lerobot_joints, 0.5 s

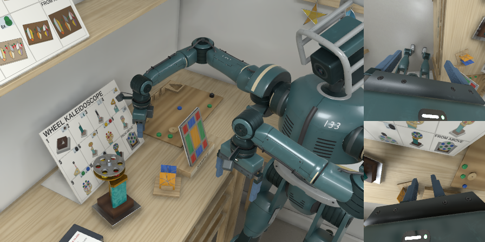R joints 73 98 -82 100 91 -81 51, 325 -550 164, 0 0 -100, -75 -66 0, 33. L joints 103 9 -81 87 -77 102 -99, 415 -31 339, 0 0 -100, 0 -100 0, 110. Torso joints 454. Base. Camera 1119 415 1145, -58 -55 -60, -72 69 6
{"right_j1.pos": 72.6, "right_j2.pos": 98.0, "right_j3.pos": -81.5, "right_j4.pos": 99.7, "right_j5.pos": 90.7, "right_j6.pos": -81.0, "right_j7.pos": 50.7, "right_grip.pos": 30, "left_j1.pos": 103.0, "left_j2.pos": 8.5, "left_j3.pos": -80.7, "left_j4.pos": 87.3, "left_j5.pos": -77.4, "left_j6.pos": 101.6, "left_j7.pos": -98.9, "left_grip.pos": 100, "t1.pos": 454.0, "forward.pos": 0.0, "left.pos": 0.0, "turn_left.pos": 0.0}

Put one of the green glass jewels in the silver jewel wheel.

{"right_j1.pos": 69.3, "right_j2.pos": 112.5, "right_j3.pos": -97.0, "right_j4.pos": 100.5, "right_j5.pos": 93.3, "right_j6.pos": -62.8, "right_j7.pos": 42.1, "right_grip.pos": 30, "left_j1.pos": 103.1, "left_j2.pos": 8.5, "left_j3.pos": -80.6, "left_j4.pos": 87.2, "left_j5.pos": -77.3, "left_j6.pos": 101.7, "left_j7.pos": -98.9, "left_grip.pos": 100, "t1.pos": 453.2, "forward.pos": 0.0, "left.pos": 0.0, "turn_left.pos": 0.0}
